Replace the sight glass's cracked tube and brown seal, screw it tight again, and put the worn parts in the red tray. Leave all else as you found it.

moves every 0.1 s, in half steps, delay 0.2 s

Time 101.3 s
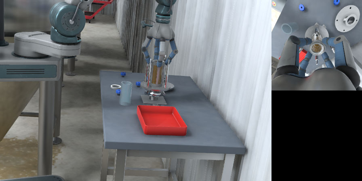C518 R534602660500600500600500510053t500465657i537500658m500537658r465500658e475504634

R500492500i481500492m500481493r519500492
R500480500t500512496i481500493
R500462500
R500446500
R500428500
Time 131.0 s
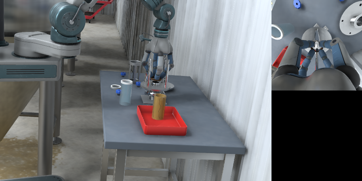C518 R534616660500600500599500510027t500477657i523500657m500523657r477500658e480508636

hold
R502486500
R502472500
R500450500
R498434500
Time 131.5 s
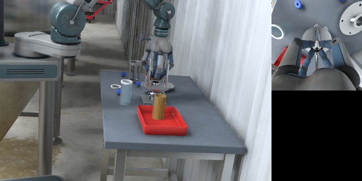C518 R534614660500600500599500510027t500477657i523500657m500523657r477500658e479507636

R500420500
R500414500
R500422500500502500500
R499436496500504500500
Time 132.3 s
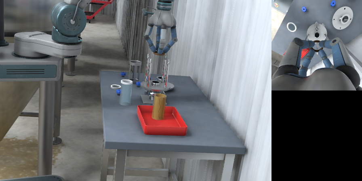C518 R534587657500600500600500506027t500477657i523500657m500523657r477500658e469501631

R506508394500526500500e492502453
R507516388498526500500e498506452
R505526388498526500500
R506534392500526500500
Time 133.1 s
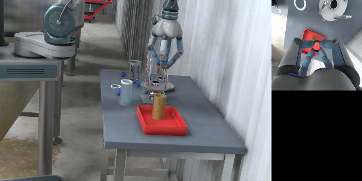C518 R537595615499600500596501471027t500477657i523500657m500523657r477500658e470503613

R506580421498526498500
R503588433498526500500
R502588453498524500500
R502582469500522498500
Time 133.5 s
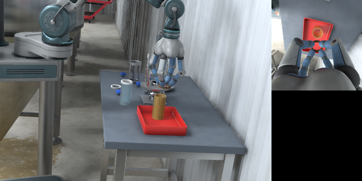C518 R538610597500600500588500453027t500477657i523500657m500523657r477500658e478509605

R500566484500518498500
R501550494500512498500
R500528500e507516493
hold
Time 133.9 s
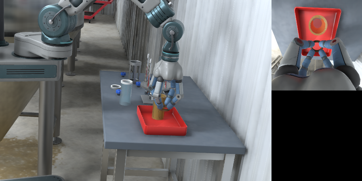C518 R538626591500600500581500441027t500477657i523500657m500523657r477500658e484516602

hold
hold
hold
hold
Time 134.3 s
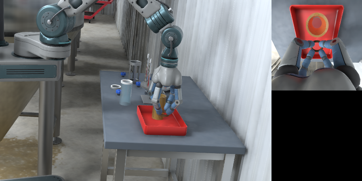C518 R538628591500600500580500440027t500477657i523500657m500523657r477500658e484516602

hold
hold
R500514500
R500528500
R502540500
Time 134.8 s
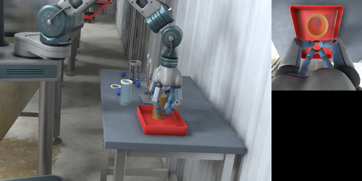C518 R538629591500600500580500440027t500477657i523500657m500523657r477500658e484517601

R500544500
R500538500
R500524500
R500510500
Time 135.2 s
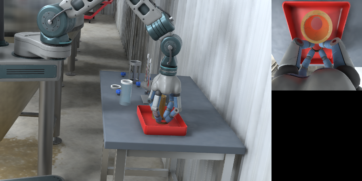C518 R538638591500600500580500440027t500477657i523500657m500523657r477500658e488521601

hold
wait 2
Rt500502499i495500498m500495498r507500497
Rt500496500i503500500m500503500r498500499
Rt500488501i511500501m500511501r489500500
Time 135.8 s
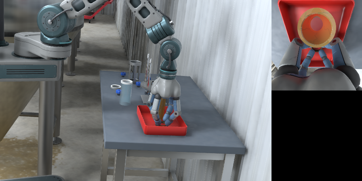C518 R538639591500600500580500440027t500477657i523500657m500523657r477500658e489522601

Rt500486501i514500501m500514501r485500501
hold
Rr494500500
hold
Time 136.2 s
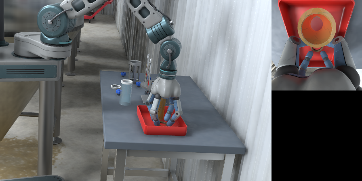C518 R538639591500600500580500440052t500464658i535500658m500535658r465500658e489522601

Rt500499500
R500492500
R500478500
R500456500
R498436500
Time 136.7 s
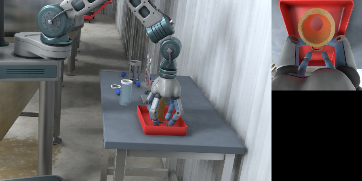C518 R538637591500600500580500440056t500462658i537500658m500537658r463500658e488521601

R497418506
R494406517
R488400530
R481400541
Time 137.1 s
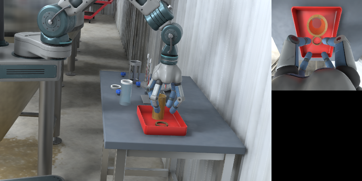C518 R537621592501600500580499440056t500462658i537500658m500537658r463500658e480512603

R476404550
R474412560
R469420571e445470527
R466428577e445476525
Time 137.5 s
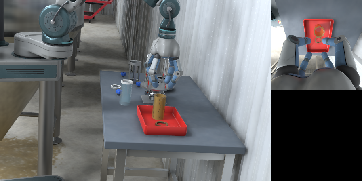C518 R533601602501600500580499440056t500462658i537500658m500537658r463500658e468503609

R460440582500496502500e449478527
R460454592500488502500e455482528
R458468598500482502500
R455480601500480502500
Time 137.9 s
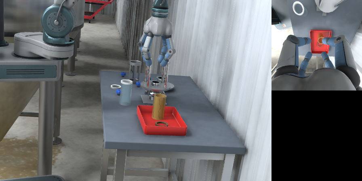C518 R525588619501600500582499443056t500462658i537500658m500537658r463500658e457498615

R453488601500480502500
R455494601500480502500
R455498601502478502500
R455500601502478502500
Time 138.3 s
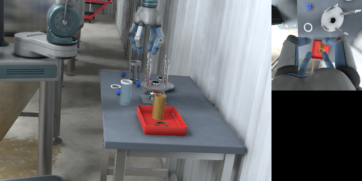C518 R516585640500600499589499455056t500462658i537500658m500537658r463500658e450496620

R453502601500480500500
R453506601500480500500
R455512601502480502500
R456524597502480502500
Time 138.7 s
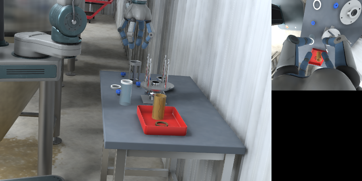C518 R506585661501600499595499469056t500462658i537500658m500537658r463500658e448496625

R459542590500480500500
R464562579500480500500
R470578566502480502500
R475590556502480502500
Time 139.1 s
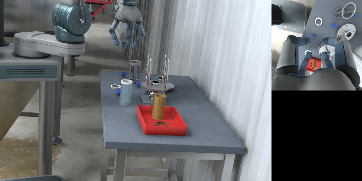C518 R497594680500600499599499483056t500462658i537500658m500537658r463500658e453496634

R479598543502480500500e542518561
R484602534502480500500
R491600521502480500500
R496592513502482500500
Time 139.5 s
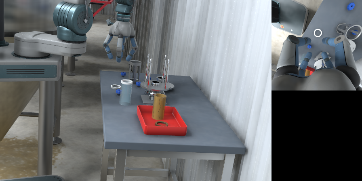C518 R493614690500600499600500498056t500462658i537500658m500537658r463500658e461499648

R499576506502486498500
R500558500502490498500
R500538500500492500500
hold
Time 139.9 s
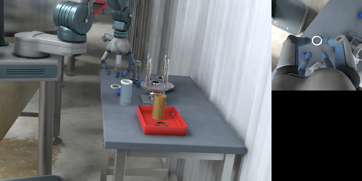C518 R492630692500600500600500508056t500462658i537500658m500537658r463500658e468505659

hold
hold
hold
hold
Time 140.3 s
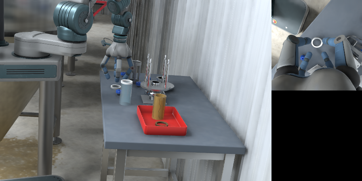C518 R492632692500600500599500510056t500462658i537500658m500537658r463500658e469506660

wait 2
R502518500
R502536500
R502542500
R500534500
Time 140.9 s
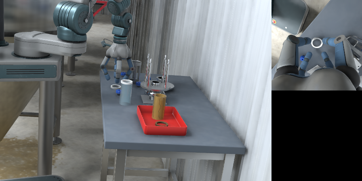C518 R492636692500600499599500510056t500462658i537500658m500537658r463500658e471508663

R500518498
R500506498
R500500500
hold
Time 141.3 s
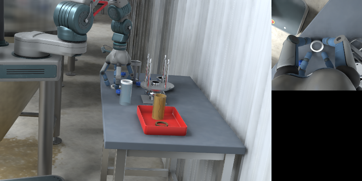C518 R492640692500600500599500510056t500462658i537500658m500537658r463500658e473511666

hold
Rt500506500i494500500m500494500r505500500
hold
Rt500506500i494500500m500494500r505500500
Rt500506500i494500500m500494500r505500500
Rt500506500i494500500m500494500r505500500
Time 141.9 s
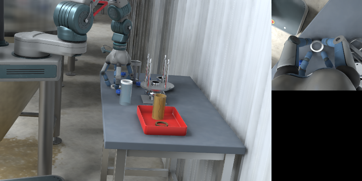C518 R492640692500600500599500510046t500468658i533500658m500533658r467500658e473511666

Rt500506500i494500500m500494500r505500500
Rt500506500i494500500m500494500r505500500
Rt500506500i494500500m500494500r505500500
Rt500506500i494500500m500494500r505500500
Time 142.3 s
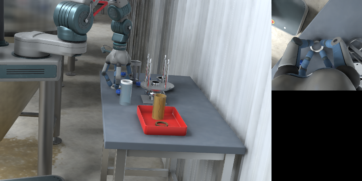C518 R492640692500600500599500510032t500475658i526500658m500526658r472500658e473511666

Rt500503500i494500500m500494500r505500500
Rt500500499i494500500m500499499r505500500
Rt500504498i496500498m500495498r503500499
Rt500507497i492500495m500490495r508500496
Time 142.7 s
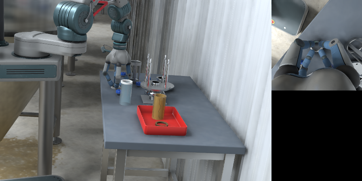C518 R492640692500600500599500510025t500478659i521500659m500522659r477500658e473510665

Rt500508497i491500495m500489495r509500495
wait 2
R500500500
R500498500
R500494500
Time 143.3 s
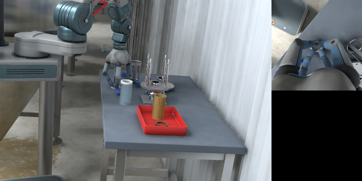C518 R492640692500600500599500510025t500478658i521500658m500522658r477500658e473511665

R500488500
R500482500
R500476498
R500474500
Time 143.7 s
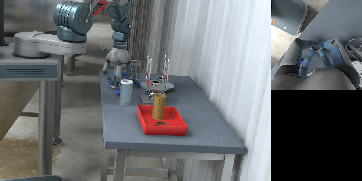C518 R492638692500600500599500510025t500478658i521500658m500522658r477500658e472509664

R500478500
R500486500
hold
hold
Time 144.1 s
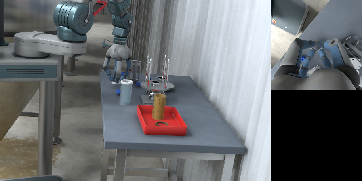C518 R492633692500600500599500510025t500478658i521500658m500522658r477500658e470507661

hold
R500488500
R500474500
R504456497
R507442495
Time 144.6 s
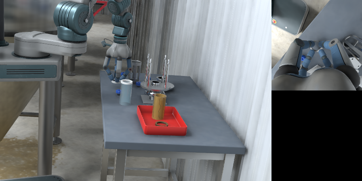C518 R492632692500600500599500510025t500478658i521500658m500522658r477500658e469505660

R515424488
R524412481
R535408473
R542410468
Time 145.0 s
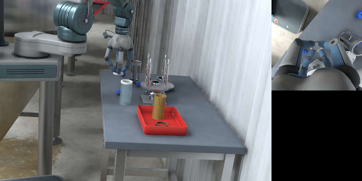C518 R494618690500600500599500510025t500478658i521500658m500522658r477500658e463500649

R551414461
R557420456
R564428451
R570436446
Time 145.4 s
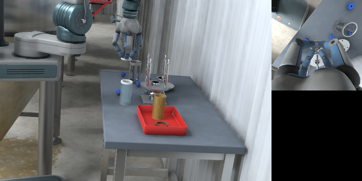C518 R504600683500600500599500510025t500478658i521500658m500522658r477500658e459497639

R575446444e517506478
R577456441
R577474439
R573490444
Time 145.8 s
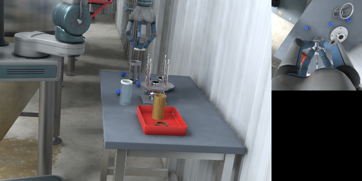C518 R518587672500600500599500510025t500478658i521500658m500522658r477500658e462498634

R557512456
R540532468
R522556483
R509574495
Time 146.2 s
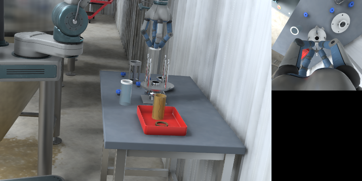C518 R531586661499600500599501510025t500478658i521500658m500522658r477500658e469501634

R502588500
R498592500
R498586500
R500574500
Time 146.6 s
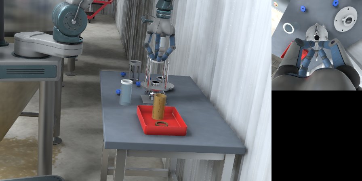C518 R534602660499600499599501510025t500478658i521500658m500522658r477500658e476504636

R500556502
R500538500
R500518500
hold
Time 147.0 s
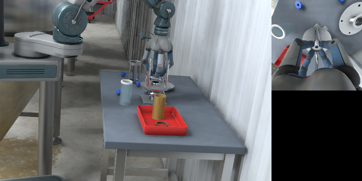C518 R534616660500600499599501510025t500478658i521500658m500522658r477500658e481508638

R500500500
hold
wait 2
R500504500
R500506500
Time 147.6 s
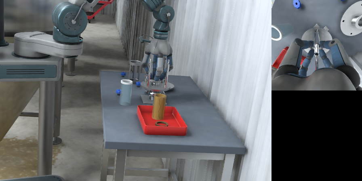C518 R534618660500600500599500510025t500478658i521500658m500522658r477500658e481508638

R500508500
R500506500
R500506500
R500508500
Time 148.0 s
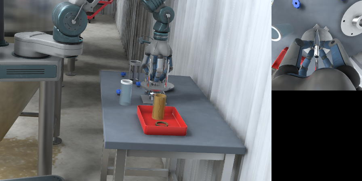C518 R533619660500600500599500510025t500478658i521500658m500522658r477500658e482509639

R500508500
R500508500
R500510498
R500510498
